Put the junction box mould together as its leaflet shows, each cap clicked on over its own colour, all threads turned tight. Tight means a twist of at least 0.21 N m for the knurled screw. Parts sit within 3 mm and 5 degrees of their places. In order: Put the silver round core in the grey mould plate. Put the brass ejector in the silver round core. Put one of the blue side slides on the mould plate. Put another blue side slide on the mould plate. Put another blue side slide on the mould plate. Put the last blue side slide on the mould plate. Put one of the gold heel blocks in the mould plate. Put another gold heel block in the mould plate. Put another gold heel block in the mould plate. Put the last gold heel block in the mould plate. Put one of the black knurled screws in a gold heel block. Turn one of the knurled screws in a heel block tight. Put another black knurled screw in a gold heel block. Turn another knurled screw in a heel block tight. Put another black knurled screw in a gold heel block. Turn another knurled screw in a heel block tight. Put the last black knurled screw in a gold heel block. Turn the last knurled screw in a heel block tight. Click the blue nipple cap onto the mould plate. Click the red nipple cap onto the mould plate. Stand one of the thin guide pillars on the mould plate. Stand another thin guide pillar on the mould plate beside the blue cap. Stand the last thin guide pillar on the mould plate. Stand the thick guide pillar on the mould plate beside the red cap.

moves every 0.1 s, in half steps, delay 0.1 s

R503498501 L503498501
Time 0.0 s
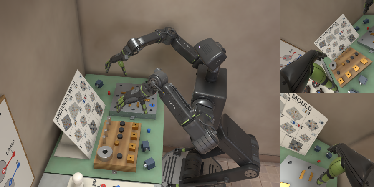C540 R472736589500600499403500526096t515488623i521606624m504606625r487607622l472604602e551697637 L501707477500600501597500475096t515512623i521394624m504394625r487393622l472396602e571700429

R503494501 L503494501
R503484501e499486498 L504482503e500486500
R501470502e500470500 L504468503e500472500
R502456503e500458500 L502456503e500460500
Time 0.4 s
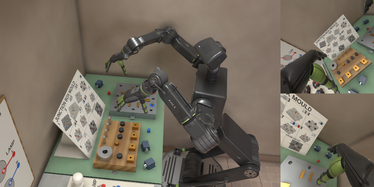C540 R472732589500600499403500525096t515488623i521606624m504606625r487607622l472604602e551694637 L501704477500600501597500475096t515512623i521394624m504394625r487393622l472396602e571697430

R504448503e501454497 L501448502e501454502
R503444501e501454497 L503444501e502452503
R503450501e499458498 L503452501e501456502
R503456501e499458498 L504458503e499460498
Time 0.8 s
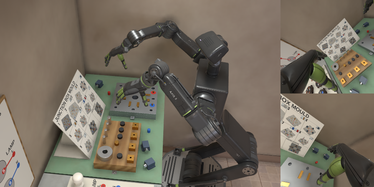C540 R472723589500600499403500526096t515488623i521606624m504606625r487607622l472604602e551687637 L501694477500600501597500475096t515512623i521394624m504394625r487393622l472396602e571689430

R503460501e500458500 L504458503e499462498
R503458501e500458500 L504456503e499462498
R504454503e500458500 L503454501e500458500
R502454503e499458498 L503454501e500458500
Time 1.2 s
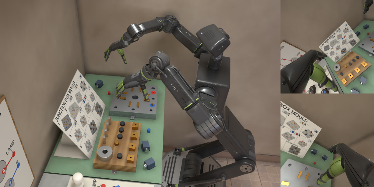C540 R472713589500600499403500525096t515488623i521606624m504606625r487607622l472604602e551675637 L501684477500600501597500475096t515512623i521394624m504394625r487393622l472396602e571678430

R502456503e499458498 L504456503e500460500
R503458501e499458498 L504458503e499462498
R503460501e499458498 L503460501e499462498
R503466501e498462501 L503466501e498466497
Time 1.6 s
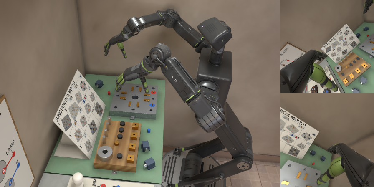C540 R472704589500600499403500526096t515488623i521606624m504606625r487607622l472604602e551666637 L501676477500600501597500475096t515512623i521394624m504394625r487393622l472396602e571669430

R503478501e498474501 L504478503e497478495
hold
hold
hold
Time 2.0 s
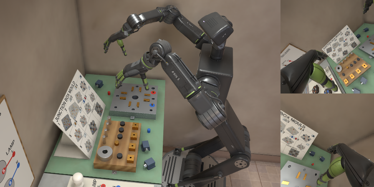C540 R472701589500600499403500525096t515488623i521606624m504606625r487607622l472604602e551663637 L501673477500600501597500475096t515512623i521394624m504394625r487393622l472396602e571666429

hold
hold
R504496503
Ri501500500r500495501
Rm501500500r500472499l501485506
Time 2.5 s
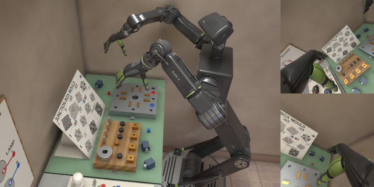C540 R472701589500600499403500526096t515488623i521606624m504606625r487606622l472604602e551663637 L501673477500600501597500475096t515512623i521394624m504394625r487393622l472396602e571666429

Ri502500500m502500500r501440477l505454502
Rr502443452l507438477
Rr505469448l506455454
Rr502494470l504484459
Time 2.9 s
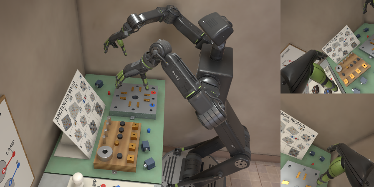C540 R472701589500600499403500526096t515488623i523605624m506606625r490541586l477545592e551663637 L501673477500600501597500475096t515512623i521394624m504394625r487393622l472396602e571666429

Rr500500493
Rr500500498l501500497
Rr500500498l501500498 B500502501
B501508503
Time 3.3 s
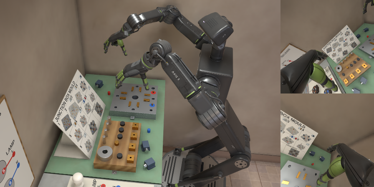C540 R472701589500600499403500525096t515488623i523606624m506606625r490540567l479538562e551663637 L501673477500600501597500475096t515512623i521394624m504394625r487393622l472396602e571666429

B501518507
Rl500500499 B502528511
B502537515
B503545519
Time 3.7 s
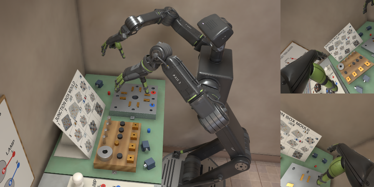C540 R468701575500600499403500522096t515488623i523606624m506606625r490540566l479539560e545663624 L500673464500600500598500478096t515512623i521394624m504394625r487393622l472396602e572666417

B503551521
B503553521
L503496501 B503553521
B503551521
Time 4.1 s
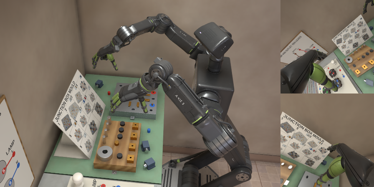C540 R460701543500600500401500516096t515488623i523606624m506606625r490540566l479539560e534663599 L498673434500600501599500485096t515512623i521394624m504394625r487393622l472396602e573666394

B503547520
B502541517
B502534513
B502524509
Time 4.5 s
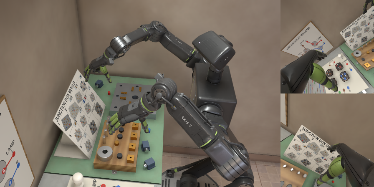C540 R455701520500600500401500512096t515488623i523606624m506606625r490540566l479539560e527663582 L499673413500600501599500489096t515512623i521394624m504394625r487393622l472396602e576666379

B501513506
hold
hold
hold
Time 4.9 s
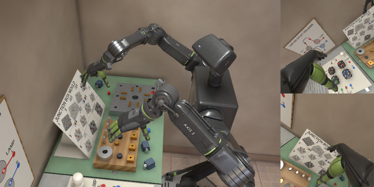C540 R454701515500600499401500510096t515488623i523606624m506606625r490540566l479539560e525663575 L500673408500600501600500491096t515512623i521394624m504394625r487393622l472396602e577665372

hold
hold
hold
hold
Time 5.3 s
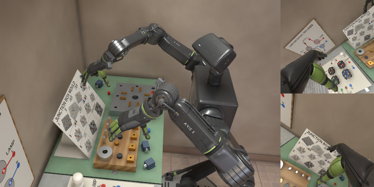C540 R454701514500600500401500510096t515488623i523606624m506606625r490540566l479539560e524663573 L500673407500600501600500491096t515512623i521394624m504394625r487393622l472396602e577666372

hold
hold
hold
R510498476500494500500t500503501i500496501m500499500
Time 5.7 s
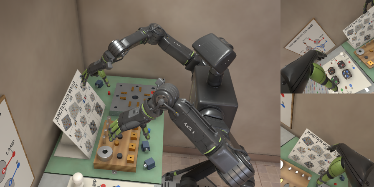C540 R454701514500600499401500510096t515488623i523606624m506606625r490540566l479539560e525663574 L500673408500600501600500491096t515512623i521394624m504394625r487393622l472396602e577666372

R517498449500488500500t500513503i500491503m500493501r500500498l500501498
R524500420500482500500t500505501i500496501m500497500r500500499l500500499
R529508405500478500500t500499500i500501500m500498500r499500500l500500501
R530538407500478500500r500500501l500500501
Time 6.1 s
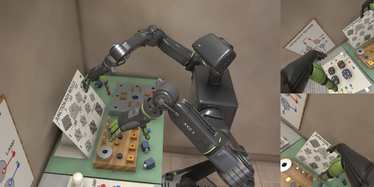C540 R458701501500600499400500500089t515496625i523598627m506602626r490540565l479539559e523662568 L500673408500600501600500491096t515512623i521394624m504394625r487393622l472396602e577666372

R527570421500482500500
R520596441500486500500
R515608457498488501500
R513612463498490501500
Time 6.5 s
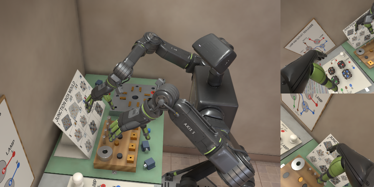C540 R462721484500600500401500486096t515491624i523602626m506602626r490540566l478539560e518670559 L500673408500600501600500491096t515512623i521394624m504394625r487393622l472396602e577666372

R515612462500492500500
R515612462500492500500
R515610462498490501500e481568470
R513600463499490503500e481590474
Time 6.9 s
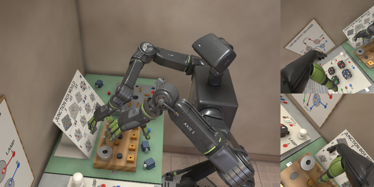C540 R465743476501600500402501480096t515491624i523602626m506602626r490540566l478539560e514679554 L500673408500600501600500491096t515512623i521394624m504394625r487393622l472396602e577666372

R510588469499492503500e485602477
R509568479500494500500e492588482
R507548487e499568489 Le500500500
R505530493498498501500e500548491
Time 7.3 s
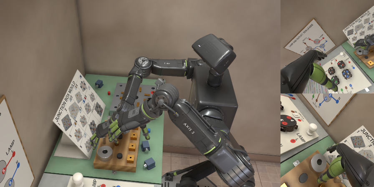C540 R467761470500600501403501475096t515491624i523602626m506602626r490540566l478539560e511698550 L500673408500600501600500491096t515512623i521394624m504394625r487393622l472396602e577666372

R503520498e501532497
R503514501e502526499
R503508501e502522495
hold
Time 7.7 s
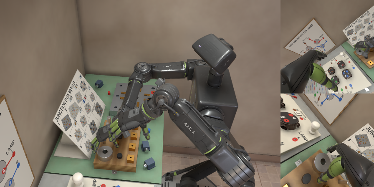C540 R467765469500600500403500475096t515491624i523602626m506602626r490540566l478539560e512707550 L500673408500600501600500491096t515512623i521394624m504394625r487393622l472396602e577666372

hold
hold
hold
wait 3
R503496505
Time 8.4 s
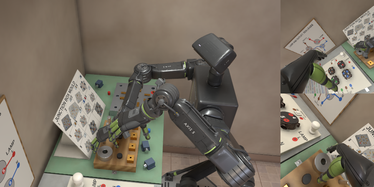C540 R467766469500600500403500475096t515491624i523602626m506602626r490540566l478539560e512708549 L500673408500600501600500491096t515512623i521394624m504394625r487393622l472396602e577666372

hold
R504496503
hold
hold
R497512499e502522492
